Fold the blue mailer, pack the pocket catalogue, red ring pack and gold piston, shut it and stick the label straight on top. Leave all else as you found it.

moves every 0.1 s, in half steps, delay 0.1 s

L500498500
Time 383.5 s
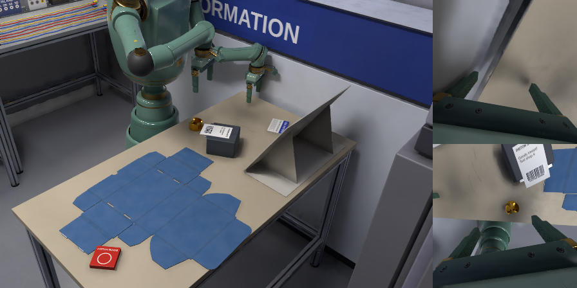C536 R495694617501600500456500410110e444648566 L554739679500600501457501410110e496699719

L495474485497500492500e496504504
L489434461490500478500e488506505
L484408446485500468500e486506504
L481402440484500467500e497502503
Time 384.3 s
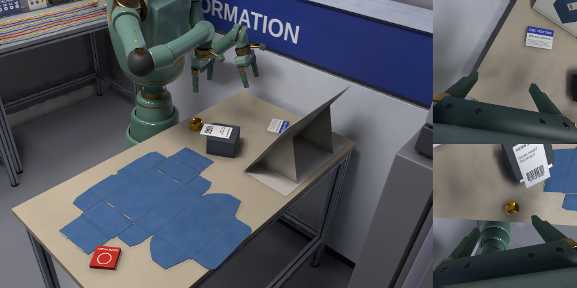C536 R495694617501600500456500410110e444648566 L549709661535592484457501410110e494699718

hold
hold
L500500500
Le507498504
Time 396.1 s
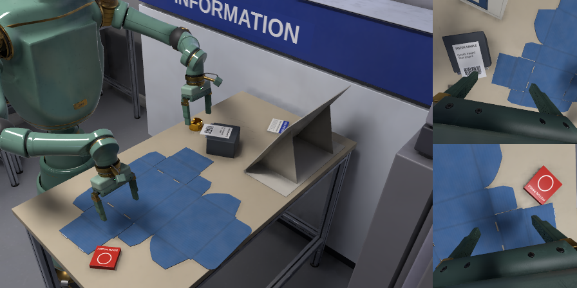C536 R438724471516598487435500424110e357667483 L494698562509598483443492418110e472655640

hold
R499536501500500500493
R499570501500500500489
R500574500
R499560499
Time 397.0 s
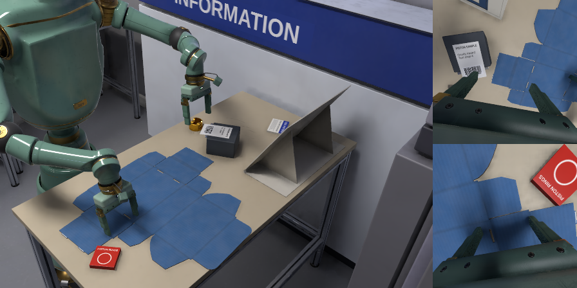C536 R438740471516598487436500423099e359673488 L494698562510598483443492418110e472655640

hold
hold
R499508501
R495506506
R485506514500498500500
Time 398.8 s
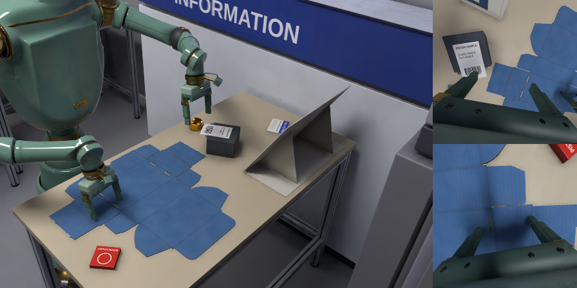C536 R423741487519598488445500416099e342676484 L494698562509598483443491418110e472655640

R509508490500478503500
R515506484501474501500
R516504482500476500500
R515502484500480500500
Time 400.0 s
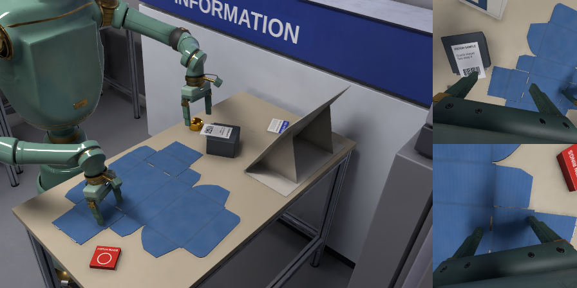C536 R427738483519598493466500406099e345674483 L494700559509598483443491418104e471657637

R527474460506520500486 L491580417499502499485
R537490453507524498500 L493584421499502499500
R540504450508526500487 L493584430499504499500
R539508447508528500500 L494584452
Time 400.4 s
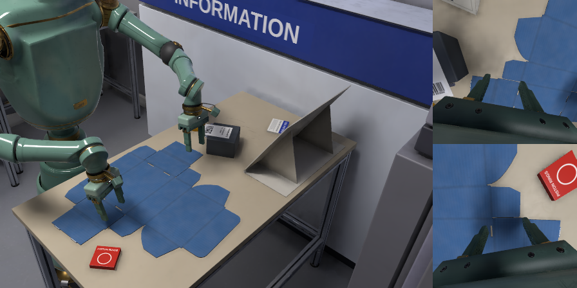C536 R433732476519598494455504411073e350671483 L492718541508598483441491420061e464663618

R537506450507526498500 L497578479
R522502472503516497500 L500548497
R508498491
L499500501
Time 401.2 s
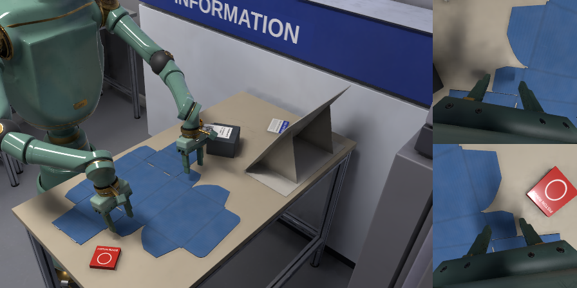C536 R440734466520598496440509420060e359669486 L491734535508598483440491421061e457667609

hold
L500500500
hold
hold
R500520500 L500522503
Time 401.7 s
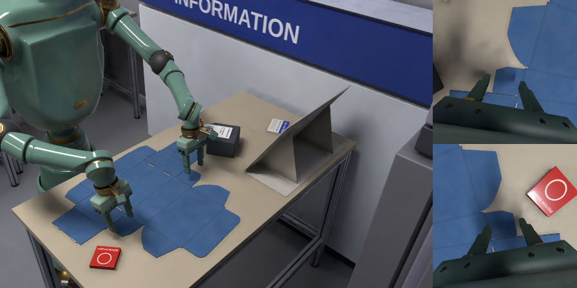C536 R440734466520598496440509420060e359669486 L492734535508598483440491421061e456667608

R499540499 L502542504
R499538499 L500538503
R500522500 L501524501
R500510500500500500500
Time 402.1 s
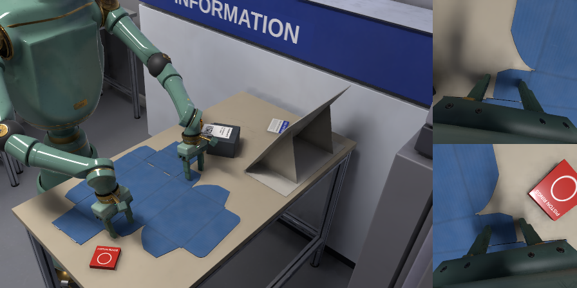C536 R440740466520598496440509420060e361671488 L492741535508598483440491421061e454668606

L499510501
hold
hold
R505506507 L494508495
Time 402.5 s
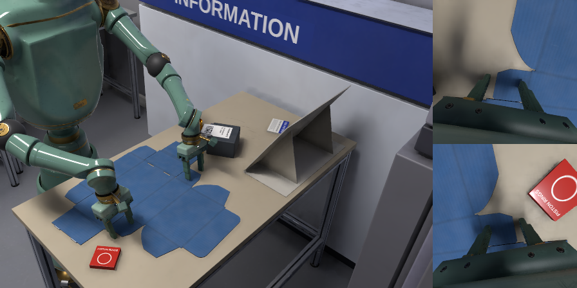C536 R440741466519598496440509420060e361671488 L492741535509598483440492421061e454668606

R508506512 L491506489
R512504519 L486506482497500503497
R515502522 L483502480
R511492515 L485492481495500503500
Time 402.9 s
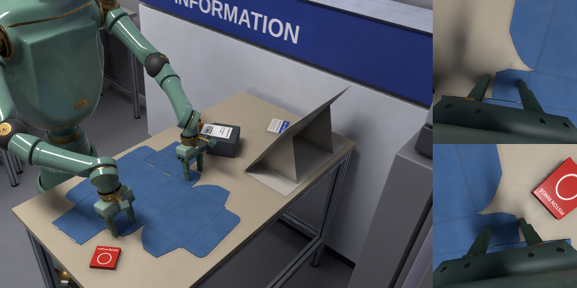C536 R441741468518598495440507420060e363672489 L491741533509598484440493420059e452668603

R508478509 L491478489
R509462514 L491462489495500503500
R512454519507500495500 L486452485493500505500
R519450527509500492500 L479450476491500508500
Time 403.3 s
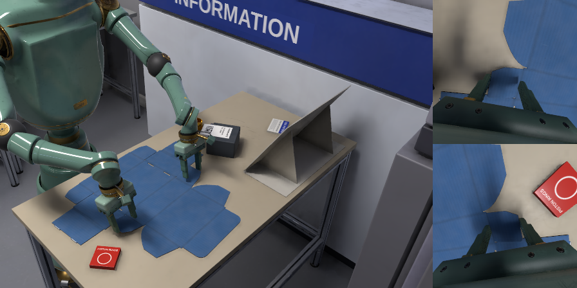C536 R442735469519598495440508421061e362671488 L490736532509598483440492420060e454668605

R520454529514498491490 L479454473486500509492
R503470505516498488500 L494470495482500514500
R485488481520500486487 L514488520481500515490
R472496459520500486500 L531494541481500512500e526510564
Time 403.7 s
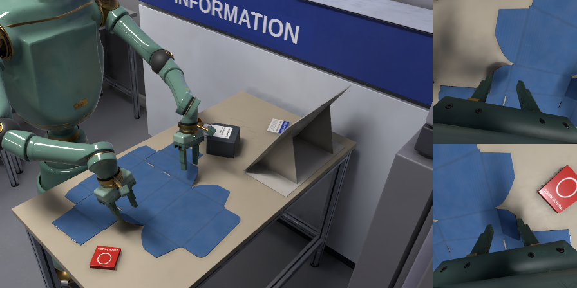C536 R443727470525597504441519421043e360669486 L488728531502597475441481422043e457667609

R468500458519500485500 L531500544480500514500
R479538476519500485500 L519540527478500515500
R496574496520500486500 L503576505481500515500
R514560518514500491500 L486560482489500509500
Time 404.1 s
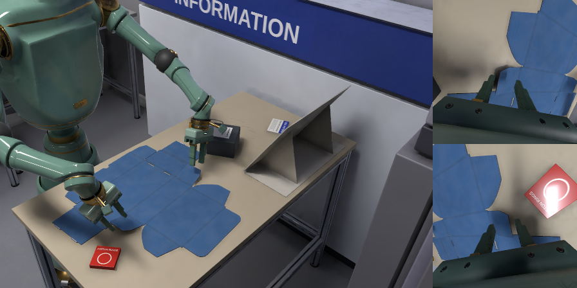C536 R438733464535592518444536425043e353670484 L494733538492592461444463426043e460670619

R523518534 L474516466495500503500
R525476538 L471474466
R522456536500500500497 L474454469500500500496
R524450543 L467450465
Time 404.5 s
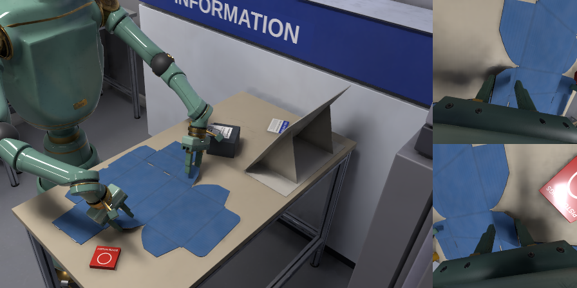C536 R443733471538590522445541427040e356673487 L488733531490590457445459427039e457672615

R523456553500500500486 L457458461500500500487
R530476562 L451476453
R539500564 L449498443
R542526559 L456526444
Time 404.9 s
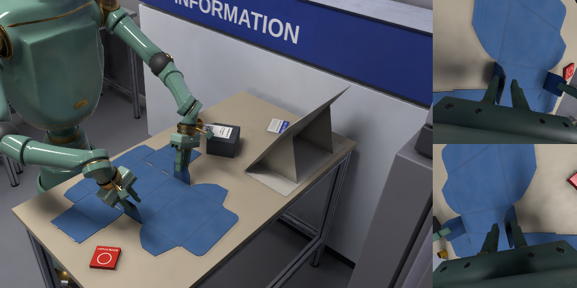C536 R449728481538590521445540427026e357672487 L480728522490590458445459427027e456671612

R535544548 L465544452
R522544533 L476544470
R511534518 L486534485
R502520507 L496520496
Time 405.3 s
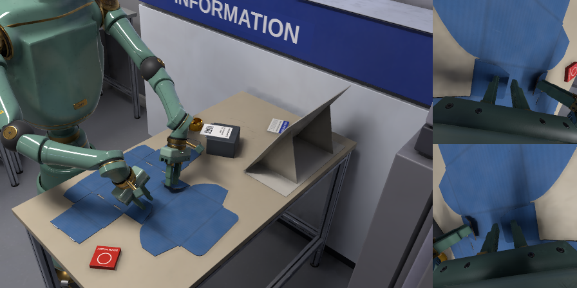C536 R455736490537590522445540427026e364675494 L473736513489590458445459427026e448670601

R499498501 L501498501
R491454489e483484471 L509452514
R480406474e469466451 L519406527e554490559
R463388467 L521390546
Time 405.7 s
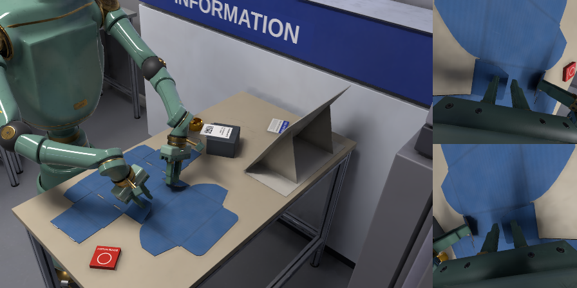C536 R454728488538590521445540427026e361673489 L475728516490590457445459427026e453670606

R444404469499500504510 L512406562504502498509
R413464495494498510500 L478464585513502498500
R385516524491498516508 L444516602518502498508
R371540540488498519500 L424542612522502496500
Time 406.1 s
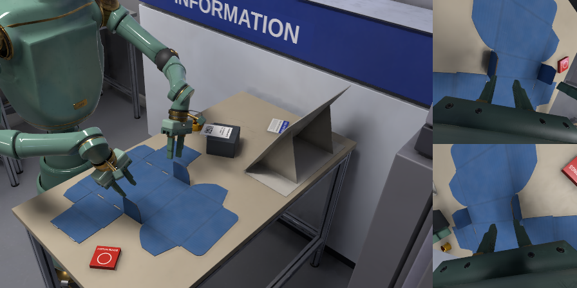C536 R436718487532593517443534425044e346669481 L471718533492593464444466425043e461671623

R369544541488498519508 L421544612524502494509
R368544540490496520500 L421546612524504494500
R368544540490496520508 L421546612522504496508
R369544541489498522500 L423544613522502496500
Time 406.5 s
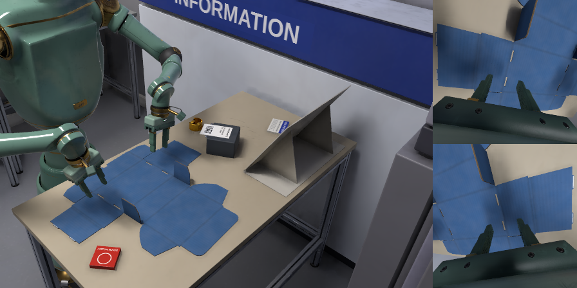C536 R409728496519598509441519422060e327669478 L455728556497598479441481421060e461675640

R378540538488498519500 L427542606522502496500
R423524523494498513500 L454526566515502498500
R471508509
L499502504
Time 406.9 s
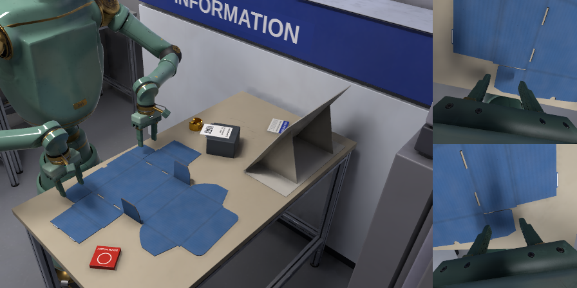C536 R392733501510599504440509420060e318668478 L445733571499599489440491421060e460677647

hold
hold
hold
R499500499
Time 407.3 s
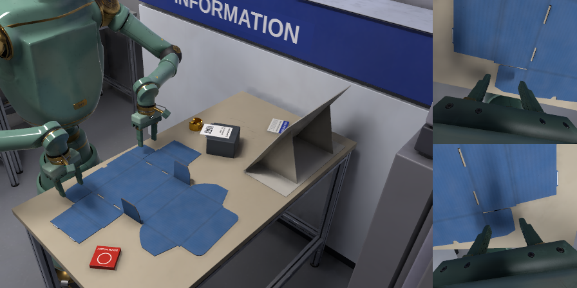C536 R392733501509599504440509420060e318668478 L445734571499599490440491421060e460677647

hold
hold
hold
R495520506 L492522503
R491542510 L486542506
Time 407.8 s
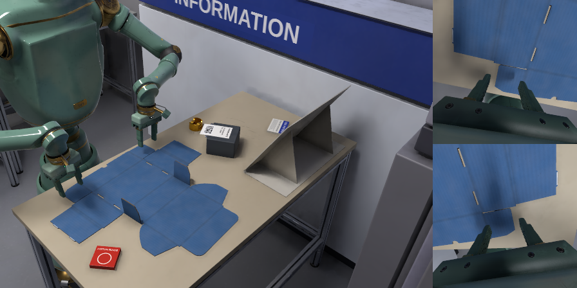C536 R392734501509599504440509420060e318668479 L445734571499599490440491421060e460677647

R492540509 L489540506
R496526504 L495526503
R499512501 L499512501
hold
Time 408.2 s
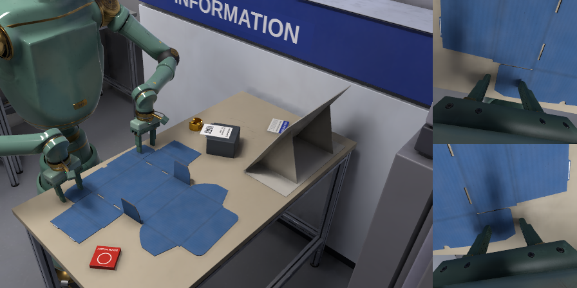C536 R391741503509599504440509420060e318671480 L443741572499599490440491421061e458680648

hold
R505504507 L497504495
R508504512 L491504489
R512504519 L488504484
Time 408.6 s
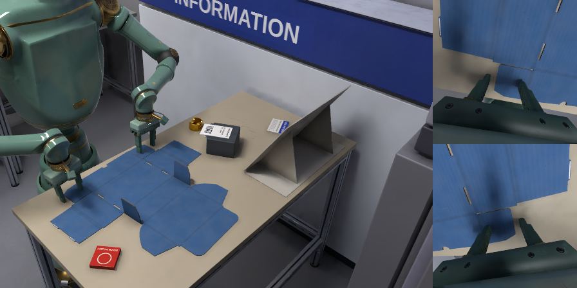C536 R391741503509600503440508420060e319672480 L443741572499600491440492420061e457680647

R514502520 L486502480
R511492515 L489492485496500502500
R508478509 L495478490
R509462511504500496500 L492462491495500503500
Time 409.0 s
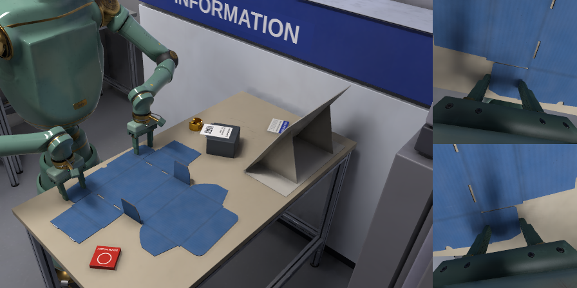C536 R392741505508600503440507420061e320673481 L441741570499600491440493420061e457681644

R511454518505500494500 L488454487493500505500
R517452526509500492500 L482452478491500508500
R520452529514500491491 L482452476486500509490
R503468505518500489500 L496468496484500512500
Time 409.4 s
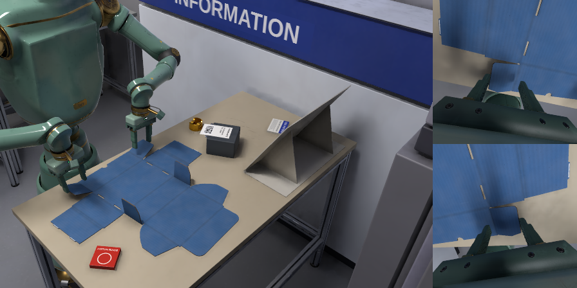C536 R394732507511599505440510421061e321669479 L440732567498599488440489420062e460678644

R482490481520500486490 L514488523481500515489
R469494462520500486500 L529494542480500514500
R468498461519500485500 L529500542481500512500
R482538476519500485500 L517540526481500515500
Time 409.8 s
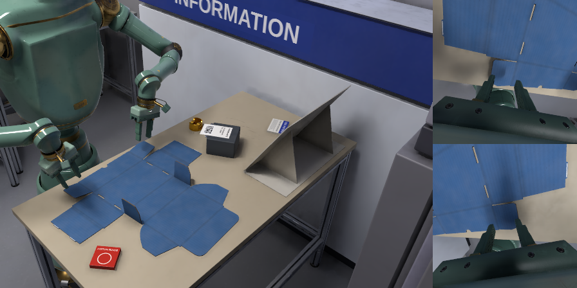C536 R391727504519597517442525423043e311663477 L442728571489596476442474423043e460676655

R497576495520500486500 L504576504481500515500
R514558518514500491500 L489558482486500509500
R523516534 L475516467
R525478535 L471478466
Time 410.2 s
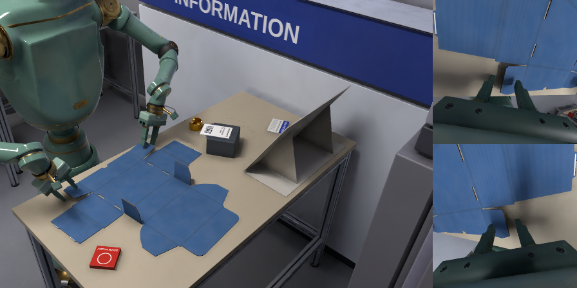C536 R390738502528591530445541427043e306665479 L443738573479591465445459427043e455680664

R522454533500500500496 L476454470500500500496
R525448541 L470448465
R530456548500500500486 L464456457500500500487
R539478556 L456476447
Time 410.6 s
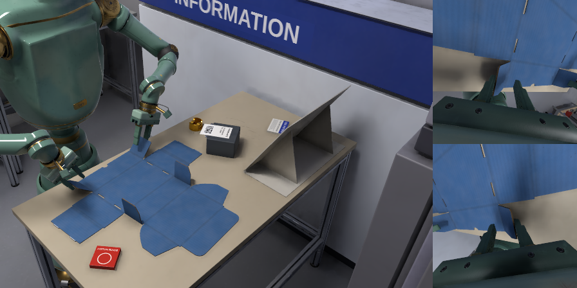C536 R396730510528591529445541427039e310666479 L438731565479591464445459427039e457680657

R543502563 L453500439
R542528559 L459526444
R534544549 L465544455e465534455
R520544531 L477544472
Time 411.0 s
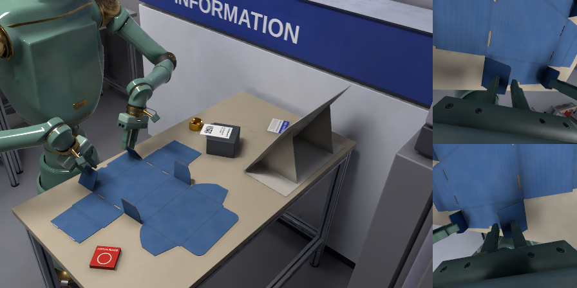C536 R405730522528591529445541427025e321674482 L428731553480591464445459427026e454684643

R508534515 L488534487
R503520505 L496518496
R500498500 L499502501
R491456489 L506464511
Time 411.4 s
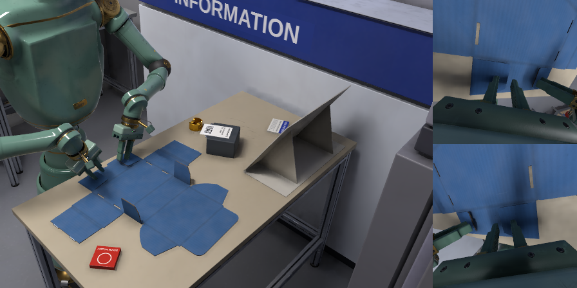C536 R408738526528591529445541427026e324679485 L425738549480591464445459427026e449688640

R484412475 L514430520
R477396466 L518426537
R482402463496500502526 L520438553
R528442471484500509500 L524456569
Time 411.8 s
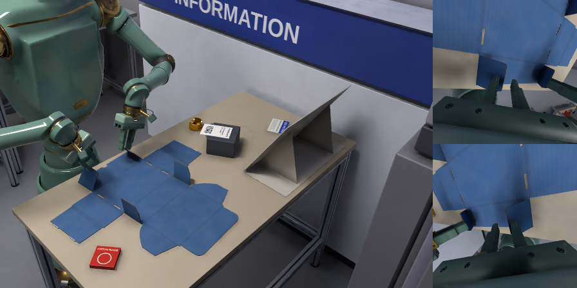C536 R404720521529591529445540427025e321667478 L428725555480591464445459427026e456682646

R578486481468500517538 L524472578501500499500
R606508490461502519500 L518486558505498486500
R610516491461502519512 L507496528511496472503
R596532489467500516500e628510552 L499500501512494465500
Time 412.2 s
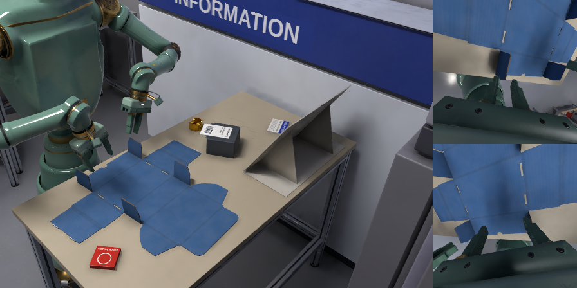C536 R418717517519598511441520421076e342669479 L432720568484592465444462426026e459677656

R579552490475500510500e591520557 L495500490512494462500
R559572491486500504500 L495500488512494462500
R542578492494500500500 L496498486511494467500
R521552495 L497498489507496480500
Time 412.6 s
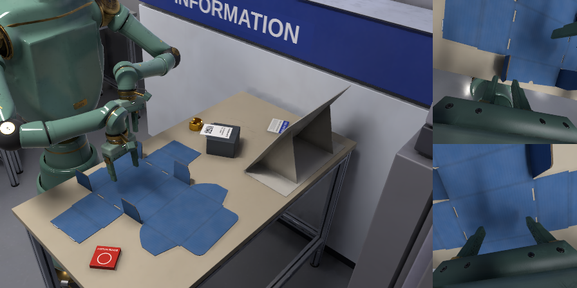C536 R436730515509599493440500420088e364674492 L431720566514595474440487421029e459679641

hold
R500502500
hold
R500504500 L500502500
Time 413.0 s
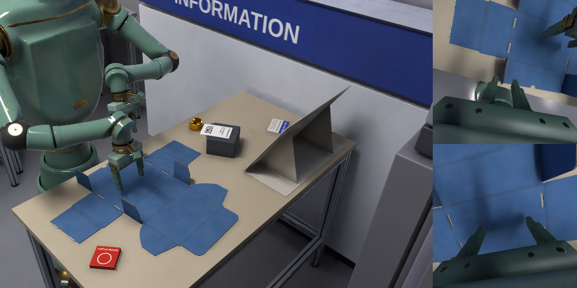C536 R438734514510599493440500420088e365675493 L431720565520595476440493420029e458679638

R499522501 L499520501
R497542503 L499540501
R499538501 L499548501
R500526500 L497546500
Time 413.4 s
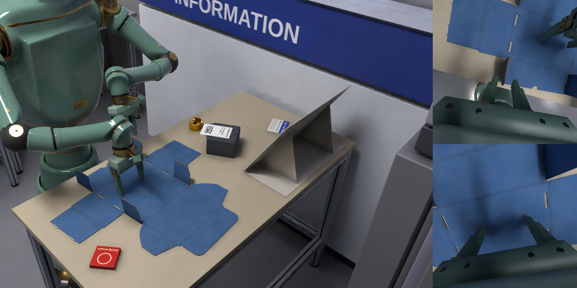C536 R438739514510599493440500420088e364677495 L431724565520595476440493420029e457681640

L497528500
R500516500 L501508499499500499500
L503500500
hold
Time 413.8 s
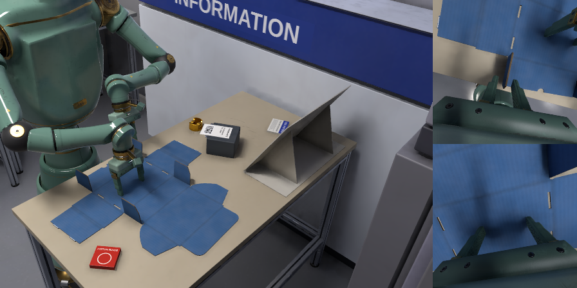C536 R438741514510599493440500420087e364677496 L431731565521595476440493420029e455683641

hold
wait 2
L503500497
hold
hold
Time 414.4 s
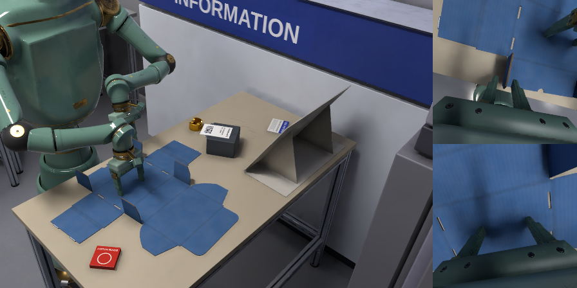C536 R438741514510599493440500420087e364677496 L431731565521595476440493420029e455683641

hold
L501500499500500500496
hold
L501500499500500500496
hold
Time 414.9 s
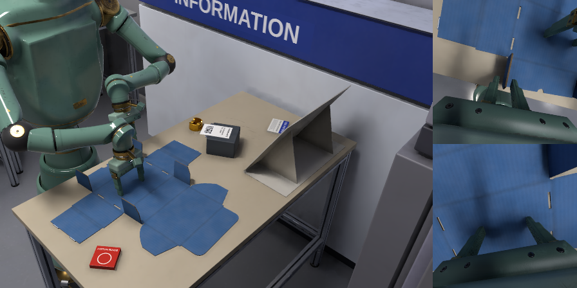C536 R438741514510599493440500420087e364677496 L431731565521595476440493420021e455683641

L503500500501500501496
hold
L501500499500500500496
hold
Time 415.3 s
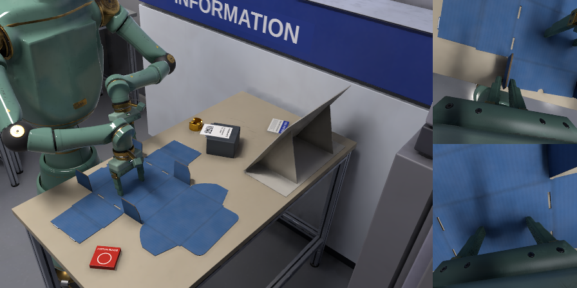C536 R438741514510599493440500420087e364677496 L431731565521595476440493420013e455683641

L500500500500500500497
hold
L503500500500500500497
hold
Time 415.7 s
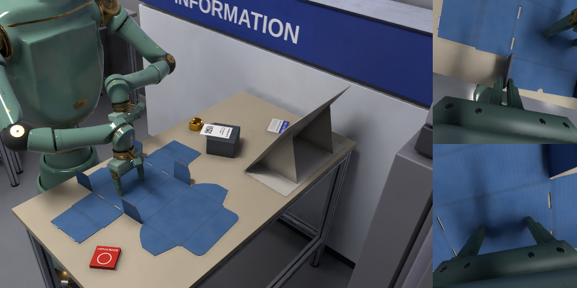C536 R438741514510599493440500420087e364677496 L431731565521595476440493420004e455683641

L501500499500500500497
hold
L509492492503500503500
L526476480507502507500
